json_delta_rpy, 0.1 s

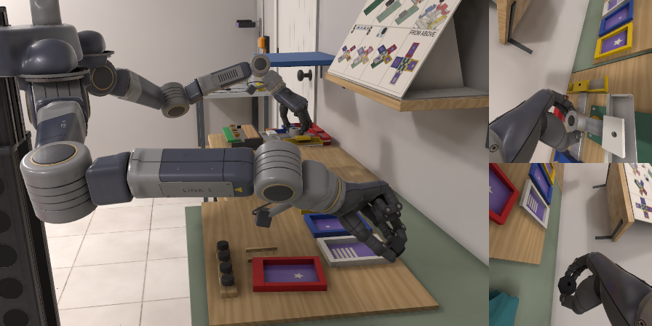R 628 -521 163, 62 -35 -71, 60 79 13, 31, tips 15 23 124, 24 69 125, 6 69 125, -10 43 56, -22 42 51. L 685 314 143, 19 17 -97, -70 71 -1, 29, tips 15 -24 124, 24 -71 126, 7 -66 125, -10 -43 56, -22 -42 51. Base. Camera 309 -1153 517, 13 94 -31, 99 -14 -2

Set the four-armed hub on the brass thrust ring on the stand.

{"right": {"grip": 0.17}, "left": {"position": {"x": 0.3, "y": 0.3, "z": -3.3}, "rotation": {"roll": -0.1, "pitch": 0.1, "yaw": -0.2}, "grip": 0.16}}
